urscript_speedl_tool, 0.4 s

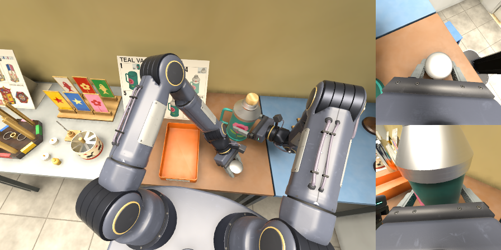R 248 692 454, -73 27 63, 66 0 76, 103. L 205 768 255, 47 79 -38, -63 0 -78, 59. Base. Head 13 58. Camera 797, 0 85 53, 100 0 0

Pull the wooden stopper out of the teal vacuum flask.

speedl(in_tool([0.000, 0.000, 0.000, 0.00, 0.00, 0.00]), a=5) # right
rq_move(38) # right
speedl(in_tool([-0.002, -0.001, 0.000, 0.00, 0.00, 0.00]), a=5) # left
rq_move(88) # left
set_base([0.000, 0.000, 0.000])
set_head([0.00, 0.00])
